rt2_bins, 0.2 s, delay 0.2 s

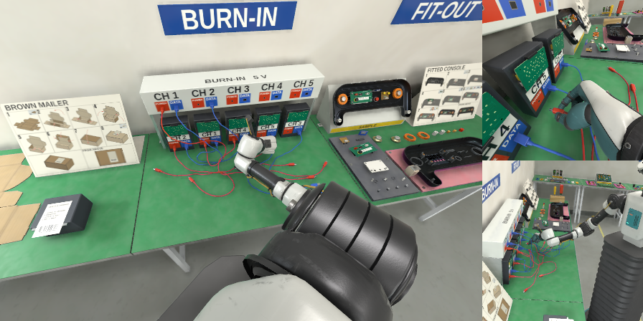R 396 -621 56, 52 -37 -77, -59 -81 -1, 0, tips 16 37 124, 16 58 125, 7 45 63, -10 42 56, -22 42 51. Base. Head -49 49. Camera 53 -64 688, 42 -49 -76, -75 -66 2

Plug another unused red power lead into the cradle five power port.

0 129 126 127 128 128 128 255 128 128 128 128 129 128 128 128 128 128 128 128 128 128 128 128 128 128 128 128
